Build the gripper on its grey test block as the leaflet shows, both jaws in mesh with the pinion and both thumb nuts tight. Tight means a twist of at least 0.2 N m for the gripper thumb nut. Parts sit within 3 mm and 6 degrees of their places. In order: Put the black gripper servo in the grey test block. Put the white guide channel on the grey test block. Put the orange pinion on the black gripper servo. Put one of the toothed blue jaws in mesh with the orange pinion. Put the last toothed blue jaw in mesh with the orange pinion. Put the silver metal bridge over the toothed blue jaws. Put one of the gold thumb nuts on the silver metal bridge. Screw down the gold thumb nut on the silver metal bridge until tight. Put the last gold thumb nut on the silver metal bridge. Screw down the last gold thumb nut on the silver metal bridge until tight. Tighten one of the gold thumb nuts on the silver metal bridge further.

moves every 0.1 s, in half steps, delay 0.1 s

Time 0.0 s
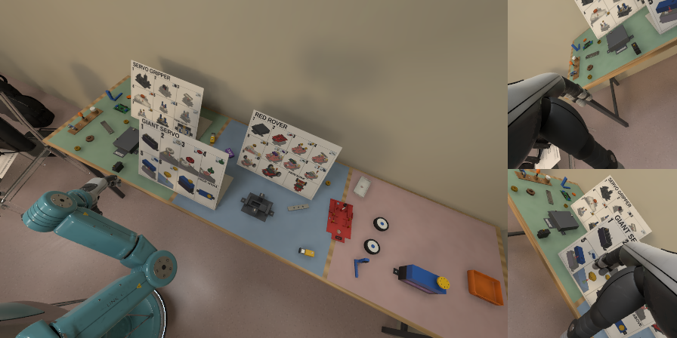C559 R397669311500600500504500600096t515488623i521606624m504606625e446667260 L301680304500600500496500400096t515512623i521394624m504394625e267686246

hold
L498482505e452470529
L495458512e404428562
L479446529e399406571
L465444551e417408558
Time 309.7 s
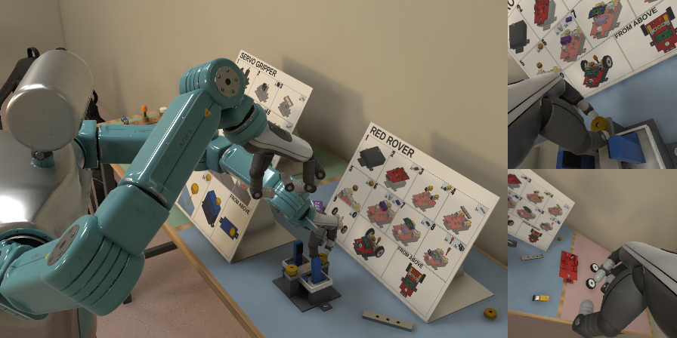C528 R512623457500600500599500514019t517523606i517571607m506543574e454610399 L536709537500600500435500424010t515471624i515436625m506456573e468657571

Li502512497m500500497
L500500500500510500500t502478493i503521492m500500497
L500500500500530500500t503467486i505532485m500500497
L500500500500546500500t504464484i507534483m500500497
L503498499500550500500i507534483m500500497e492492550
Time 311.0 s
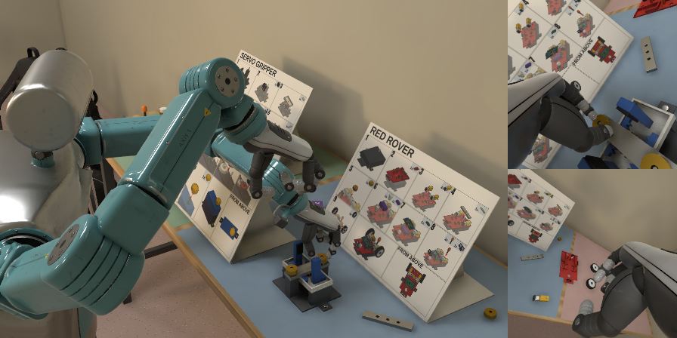C528 R512623457500600500599500514019t517523606i517571607m506543574e454610399 L536709538500600501401500486007t523468624i515438625m506455563e463656590

hold
Lt496482494i504519493
Lt501500500i500501500
L501500494t500501500i500499500
Lt500501500i500499500
Lt499501500i500499500
Lt500502500i500498500
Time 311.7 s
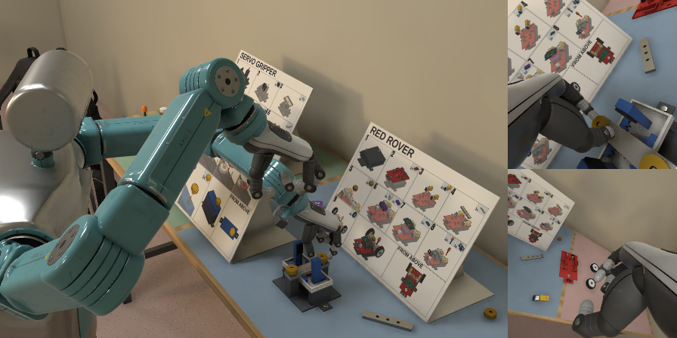C528 R512623457500600500599500514019t517523606i517571607m506543574e454610399 L536709537500600501401500487010t523471624i515435625m506455563e463656590

Lt497507500i500494500m500500503
L500500500t494506500i500493500m500502507
Lt494505500i500496500m500501508
Lt495502500m500501508
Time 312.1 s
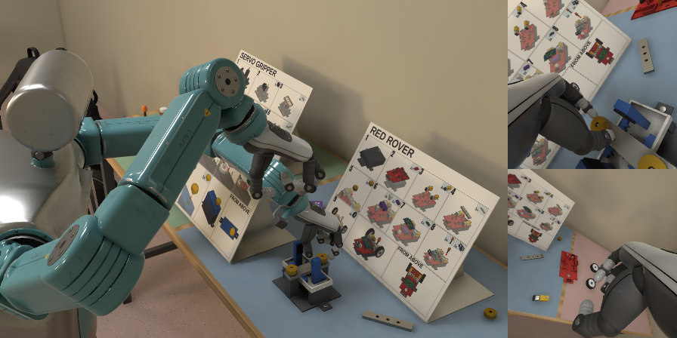C528 R512623457500600500599500514019t517523606i517571607m506543574e454610399 L536709537500600500401500487018t521476624i515430625m506455566e463656590

Li500501500
Lt498500500m500500502
L500496500500496500500m500500502
L500492500500488500500e504488493
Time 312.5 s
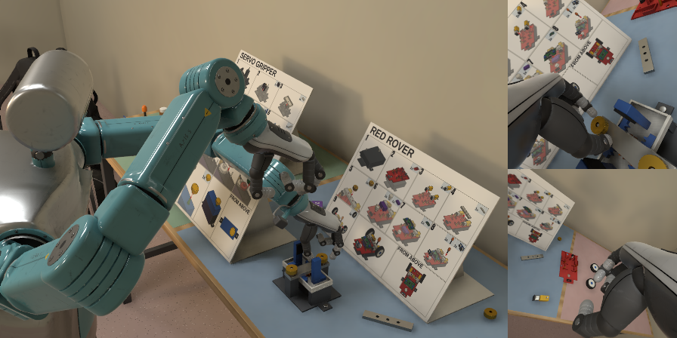C528 R512623457500600500599500514019t517523606i517571607m506543574e454610399 L536709537500600500401500487020t516477624i515429625m507457573e463656590

L500488500500482500500
L500484500500480500500
L500482500500480500500
L500480500500480500500
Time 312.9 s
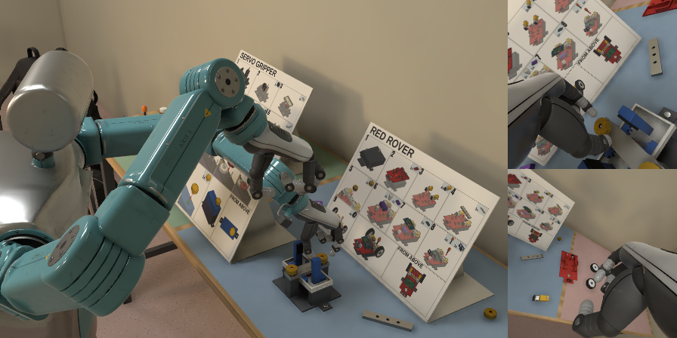C528 R512623457500600500599500514019t517523606i517571607m506543574e454610399 L536707537500600500403500476019t516477624i515429625m507457574e464654588

L500476500500480500500
L498470499500480500500
L488470493500480500500
L474476486500480500500
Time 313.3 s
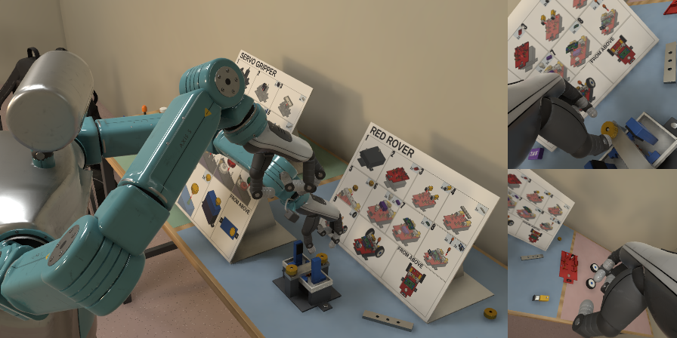C528 R512623457500600500599500514019t517523606i517571607m506543574e454610399 L536701537500600500408500462019t516477624i515429625m507457574e465652585

L462484478500482500500
L453490473502484501500
L450498471502486501500e503492486
L451504472500484500500
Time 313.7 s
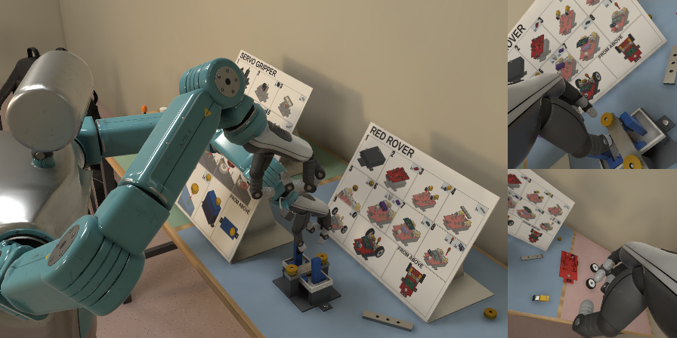C528 R512623457500600500599500514019t517523606i517571607m506543574e454610399 L527698532500600500414500449019t516477624i515429625m507457574e466650581

L459510476500482500500
L471516482499482502500
L482520491501480503500
L493520496501480503500
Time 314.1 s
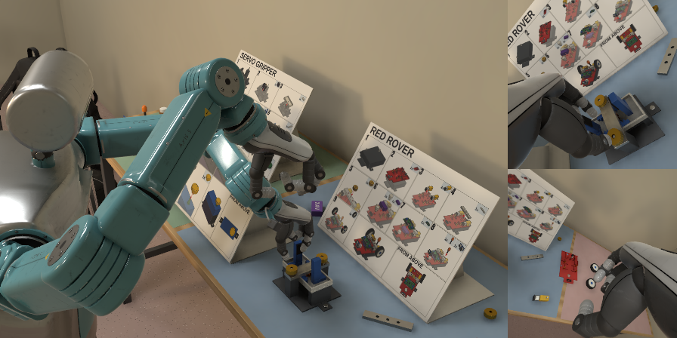C528 R512623457500600500599500514019t517523606i517571607m506543574e454610399 L520699528501600500420500439019t516477624i515429625m507457574e467651579

L498522499500480500500
L500522500500480500500
L500522500500480500500
L500520500500480500500e502504479
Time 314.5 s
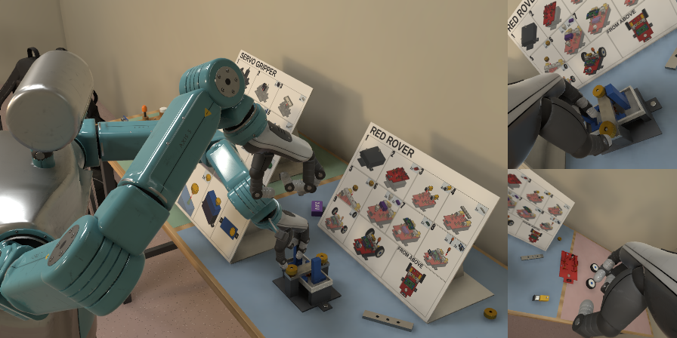C528 R512623457500600500599500514019t517523606i517571607m506543574e454610399 L519704527500600500432500427019t516477624i515429625m507457574e468655573

L498520499500480500500e502496479
L500518500500482500500e501494480
L500514500500486500500e501498485
hold
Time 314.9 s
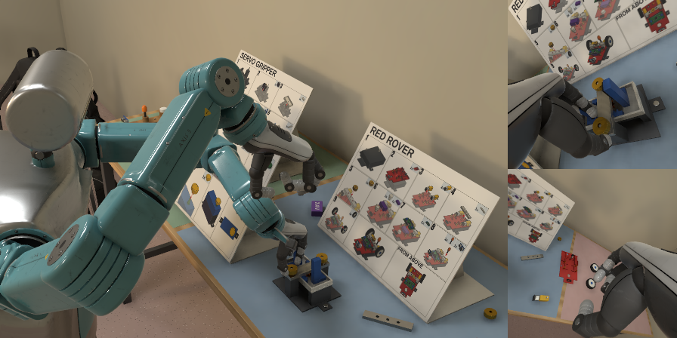C528 R512623457500600500599500514019t517523606i517571607m506543574e454610399 L519708527500600500442500419019t516477624i515429625m507457574e468654570

hold
hold
Lt500496500i500505500
hold
Lt500496500i500505500
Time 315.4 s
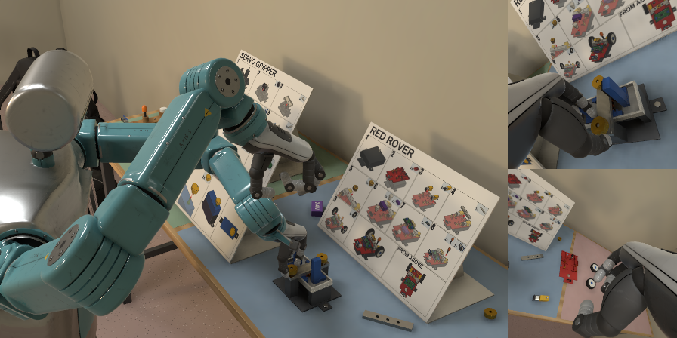C528 R512623457500600500599500514019t517523606i517571607m506543574e454610399 L519709527500600500444500417018t516477624i515429625m507457574e468654569

Lt499496500i500505500
Li500505500
Lt499496500i500505500
Lt500498500i500504499
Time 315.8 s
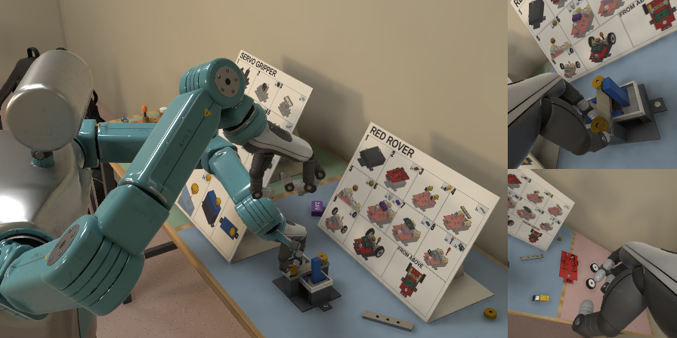C528 R512623457500600500599500514019t517523606i517571607m506543574e454610399 L519709527500600500444500417011t515472624i515435626m507457574e468654569

Lt501493498i501508497m500500497
Lt501488496i502513495
Lm500500497
Lt501487496i502513496m500500497
L500500500500510500500t503478493i504521493m500500497
L500500500500526500500t503474491i504525490m500500497
L500500500500538500500t502482495i503518494m500500497
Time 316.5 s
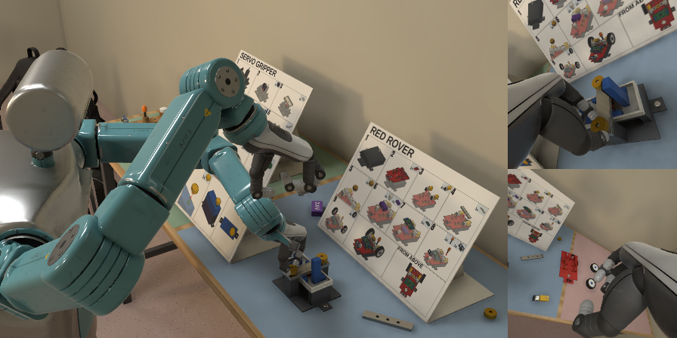C528 R512623457500600500599500514019t517523606i517571607m506543574e454610399 L519709527500600500442500419009t515471624i516437625m507456570e468654570

L500500500500544500500t502484495m500500497
L500500500500544500500t501481494i504519493m500500497
L500500500500544500500i503520493m500500497
L500500500500544500500t499477492i504524491m500500497e493488539
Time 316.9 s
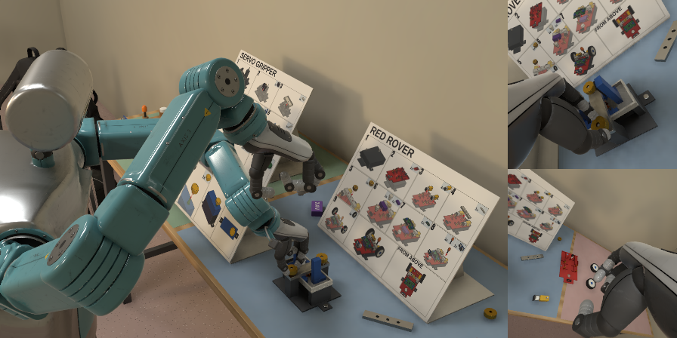C528 R512623457500600500599500514019t517523606i517571607m506543574e454610399 L519709527500600500418500443008t519470624i516437625m507456566e466653580

L501500498500544500500t498474490i505527489m500499498
L501500498500534500500t497471488i506531486m500499498
Lt497468485i507534483
L501500498497504501500t496466484i507536481
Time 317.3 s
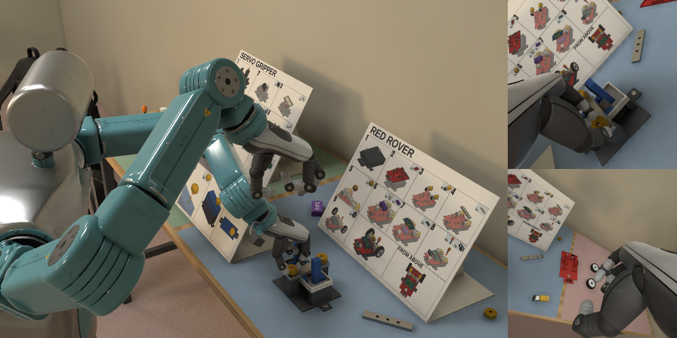C528 R512623457500600500599500514019t517523606i517571607m506543574e454610399 L519709527500600501406501465007t521469624i515437625m507456563e465652585

hold
Lt495467484
Lt497482494i504519493
Lt501500500i500501500
Lt500501500i500499500
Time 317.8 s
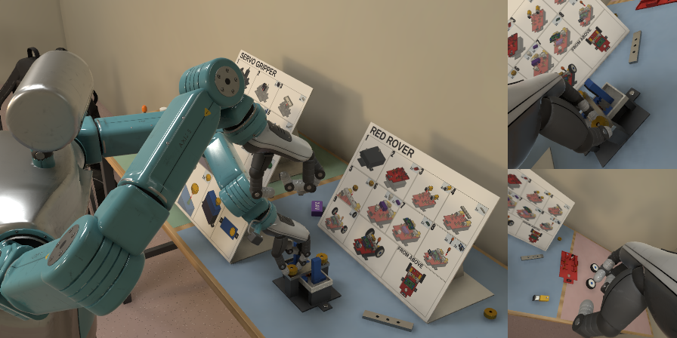C528 R512623457500600500599500514019t517523606i517571607m506543574e454610399 L519709527500600500406500467008t522469624i516437625m507455563e465652586

Lt500501500i500499500
Lt499502500i500499500
Lt500502500i500498500
Lt497506500i500495500m500501504
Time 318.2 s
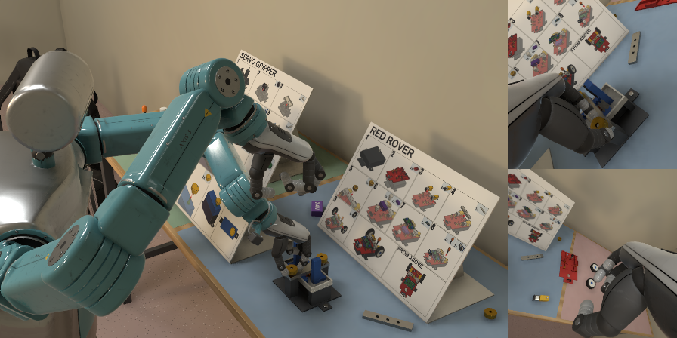C528 R512623457500600500599500514019t517523606i517571607m506543574e454610399 L519709527500600500406500467011t522471624i515434626m507455563e465652586

Lt495505500i500495499m500502507
Lt495504500i500497500m500502508
Lt496501500m499500506
L499494502m499499505
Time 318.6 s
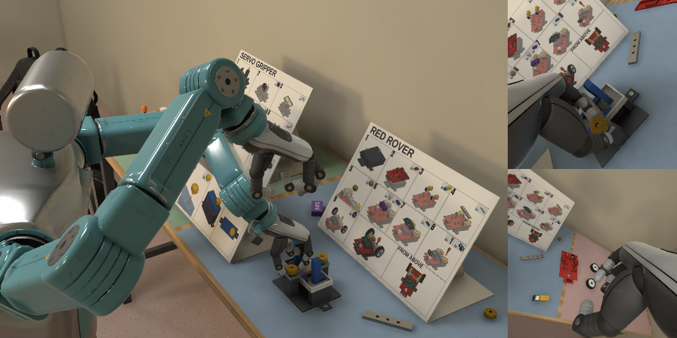C528 R512623457500600500599500514019t517523606i517571607m506543574e454610399 L519709527500600500406500467018t518476624i515429625m507457570e465652586

L499486502t498500500m500500502
L500468500m500500502
L500450500
L500436500m500499501
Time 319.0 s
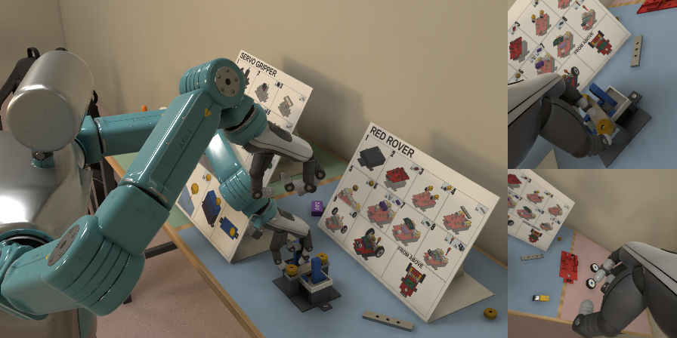C528 R512623457500600500599500514019t517523606i517571607m506543574e454610399 L519704527500600500406500467018t515476624i515429626m506457573e465650586

L500428500e496456498
L500444500
L500472500m500500501
hold
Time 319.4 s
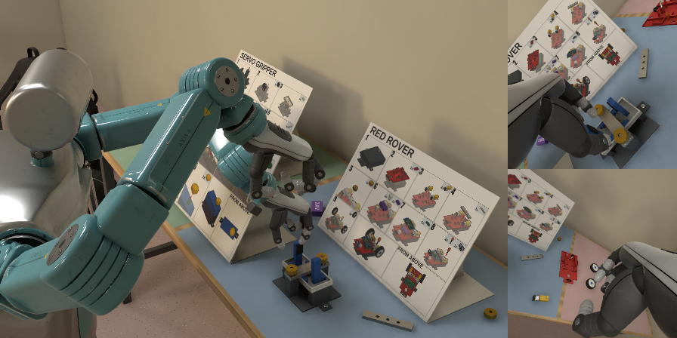C528 R512623457500600500599500514019t517523606i517571607m506543574e454610399 L518692527500600500406500467018t515476624i515429626m506456574e464643586

hold
hold
L493474501
L484448500
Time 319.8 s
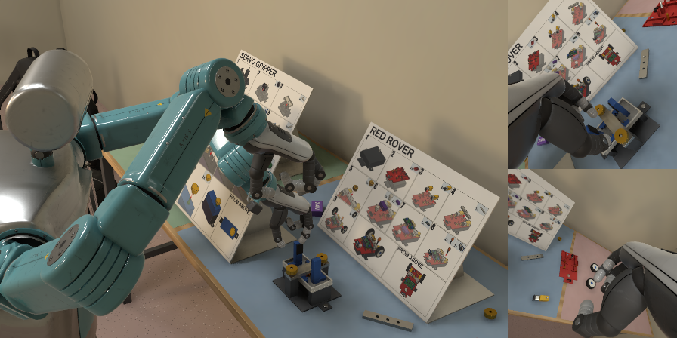C528 R512623457500600500599500514019t517523606i517571607m506543574e454610399 L518691527500600500406500467018t515476624i515429626m506457574e464642586

L469430504
L452426504
L444424502
L441428496e486452506
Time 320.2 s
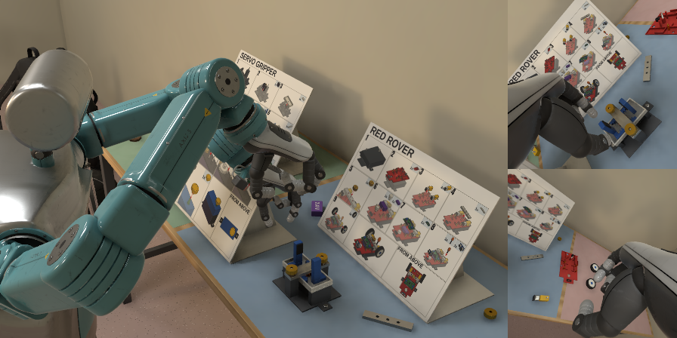C528 R512623457500600500599500514019t517523606i517571607m506543574e454610399 L511676528500600499406500467018t515476624i515429626m506457574e462636588

L445432489e481434497
L449438484502500501500e479432489
L458452485e481444490
L468466488e481454492
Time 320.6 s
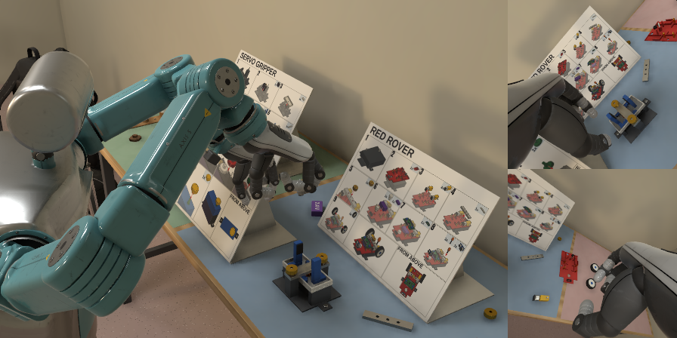C528 R512623457500600500599500514019t517523606i517571607m506543574e454610399 L499663525501600500406501467018t515476624i515429626m506457574e458624588

L483480493e488470493
hold
hold
hold
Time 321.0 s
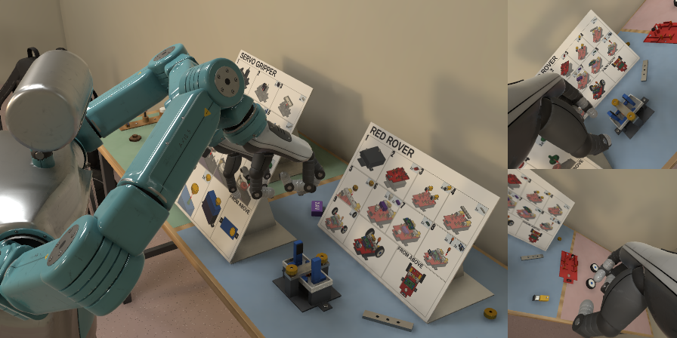C528 R513623457500600500599500514019t517523606i517571607m506543574e454610399 L496659524500600500406500467018t515476624i515429626m506457574e456617587

L498500499
hold
hold
hold
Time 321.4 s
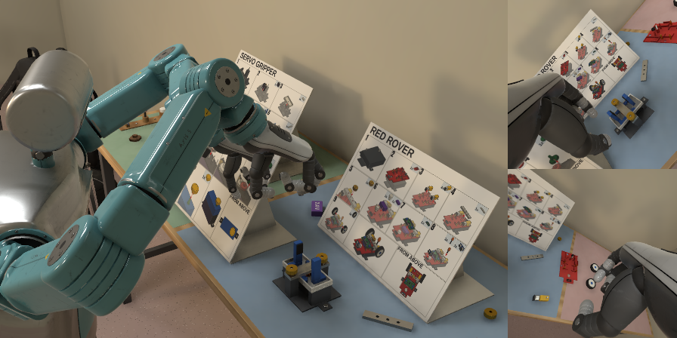C528 R512623457500600500599500514019t517523606i517571607m506543574e454610399 L496659524500600500406500467018t515476624i515429626m506457574e456617587

hold
hold
hold
hold
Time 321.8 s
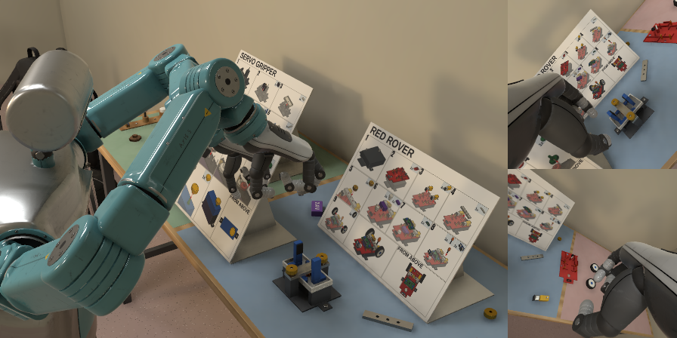C528 R512623457500600500599500514019t517523606i517571607m506543574e454610399 L496659524500600500406500467018t515476624i515429626m506457574e456617587

hold
hold
hold
hold
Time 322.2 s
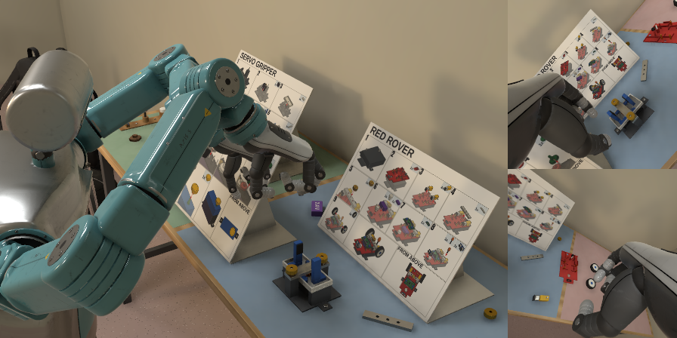C528 R512623457500600500599500514019t517523606i517571607m506543574e454610399 L496659524500600500406500467018t515476624i515429626m506457574e456617587

done
